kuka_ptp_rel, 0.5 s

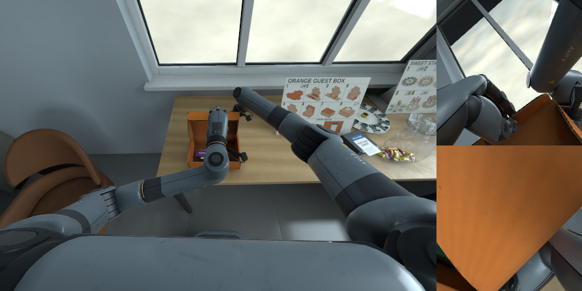R joints 62 20 -56 46 100 -69 -59, 621 -20 837, -20 2 -98, 7 100 0, 59, tips 17 9 123, 27 85 125, 6 85 124, -16 85 121. L joints 26 30 -65 111 -57 -75 88, 542 1 1033, 83 3 -56, -56 -1 -83, 0, tips 17 -37 123, 24 -51 124, 6 -52 122, -13 -51 120. Torso joints 689. Base. Head 1 55. Camera 120 2 1434, 58 1 -81, 2 -100 0

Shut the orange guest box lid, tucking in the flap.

R: PTP_REL {A1 -0.03, A2 0.08, A3 -0.01, A4 0.17, A5 -0.02, A6 0.02, A7 0.09}
L: PTP_REL {A1 -0.58, A2 -0.20, A3 0.31, A4 1.62, A5 2.15, A6 -0.44, A7 -2.10}
L: SET_thumb({thumb_x -3.2, thumb_y 19.3, thumb_z 10.1})
L: SET_index({index_x 1.0, index_y -12.2, index_z 6.0})
L: SET_middle({middle_x 0.0, middle_y -5.2, middle_z 2.2})
L: SET_ring({ring_x 0.0, ring_y -3.1, ring_z 1.9})
